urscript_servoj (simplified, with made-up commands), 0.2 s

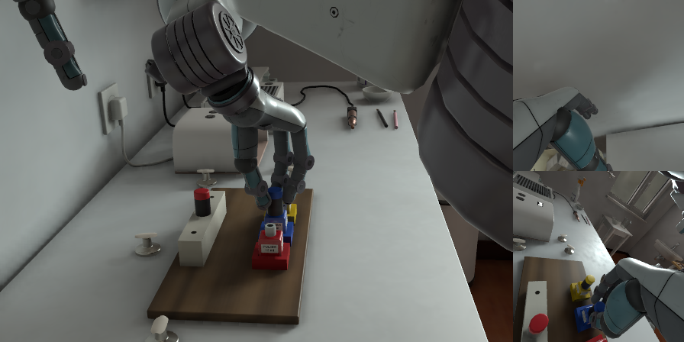R joints 133 42 -115 117 115 -99 -138, 518 -197 86, -3 -1 -100, -88 -48 3, 14, tips 22 41 152, 33 74 154, 9 75 154. L joints 116 24 -66 97 51 -97 62, 819 -22 308, 0 0 -100, -100 0 0, 119, tips 22 14 152, 30 -130 154, 6 -130 154. Torso joints 349. Camera 702 543 408, -20 -91 -35, -97 23 -4
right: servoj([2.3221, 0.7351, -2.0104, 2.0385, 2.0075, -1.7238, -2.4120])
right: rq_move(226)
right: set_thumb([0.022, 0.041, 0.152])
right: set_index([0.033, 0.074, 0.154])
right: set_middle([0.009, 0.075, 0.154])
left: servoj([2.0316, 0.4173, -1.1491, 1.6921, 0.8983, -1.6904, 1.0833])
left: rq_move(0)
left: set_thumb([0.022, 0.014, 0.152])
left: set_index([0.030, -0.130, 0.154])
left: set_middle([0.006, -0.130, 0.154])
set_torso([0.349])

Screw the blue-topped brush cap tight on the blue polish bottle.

right: servoj([2.3138, 0.8251, -2.0010, 1.9878, 2.1563, -1.5791, -2.1344])
right: rq_move(255)
right: set_thumb([0.023, 0.054, 0.148])
right: set_index([0.032, 0.067, 0.152])
right: set_middle([0.009, 0.068, 0.151])
left: servoj([2.0319, 0.4151, -1.1433, 1.6916, 0.8968, -1.6952, 1.0806])
set_torso([0.348])
